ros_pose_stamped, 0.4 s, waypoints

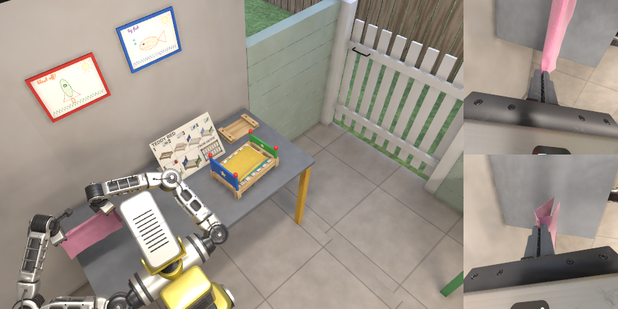R 433 84 431, 34 0 -94, -92 -21 -33, 2. L 435 283 429, 34 -1 -94, -94 1 -34, 2. Base. Camera -559 56 1606, 55 -37 -75, -62 -78 -7
right_pose: {position: {x: 0.4329, y: 0.0842, z: 0.4312}, orientation: {x: -0.767, y: 0.618, z: -0.133, w: 0.107}}
right_gripper: {position: 0.0024}
left_pose: {position: {x: 0.4345, y: 0.2828, z: 0.4294}, orientation: {x: -0.693, y: 0.700, z: -0.124, w: 0.119}}
left_gripper: {position: 0.0024}
base: {forward: 0.0000, left: 0.0000, turn_left: 0.000}

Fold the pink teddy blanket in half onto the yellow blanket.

right_pose: {position: {x: 0.4335, y: 0.0835, z: 0.4305}, orientation: {x: -0.767, y: 0.619, z: -0.135, w: 0.106}}
right_gripper: {position: 0.0031}
left_pose: {position: {x: 0.4343, y: 0.2840, z: 0.4294}, orientation: {x: -0.693, y: 0.700, z: -0.122, w: 0.121}}
left_gripper: {position: 0.0031}
base: {forward: -0.0001, left: 0.0000, turn_left: -0.003}
